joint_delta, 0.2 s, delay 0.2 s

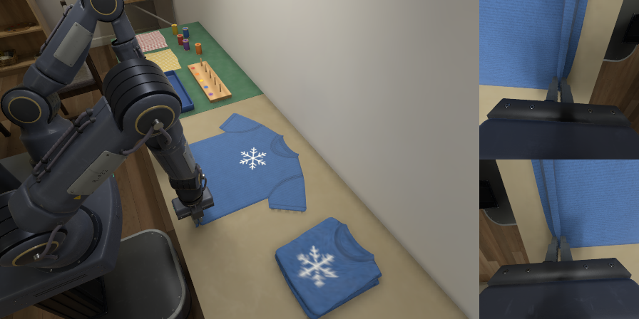R joints -12 55 -8 119 -57 16 -27, 372 -139 794, 0 0 -100, 100 1 0, 5. L joints -5 52 -9 120 -60 15 -32, 372 181 795, 0 0 -100, -100 0 0, 5. Torso joints 566. Base. Camera 327 -580 1559, 27 60 -75, 91 -42 -2

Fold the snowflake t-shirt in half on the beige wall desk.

R506483513504508517491502 L507482516505510518488502 B500500500
